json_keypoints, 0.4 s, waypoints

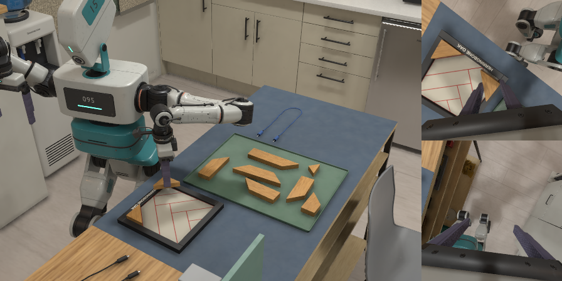R 317 -196 254, 0 0 -100, 0 -100 0, 128. L 262 339 62, 0 0 -100, -87 -49 0, 47. Base. Camera 1494 915 1120, -79 -26 -55, -31 95 -1
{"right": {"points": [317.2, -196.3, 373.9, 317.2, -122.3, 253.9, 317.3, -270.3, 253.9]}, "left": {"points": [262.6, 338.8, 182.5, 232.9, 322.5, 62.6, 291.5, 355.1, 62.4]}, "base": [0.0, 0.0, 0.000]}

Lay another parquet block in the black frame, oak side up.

{"left": {"points": [262.6, 340.0, 178.4, 237.0, 325.9, 58.5, 287.1, 353.8, 58.3]}, "base": [-0.1, -0.1, 0.000]}
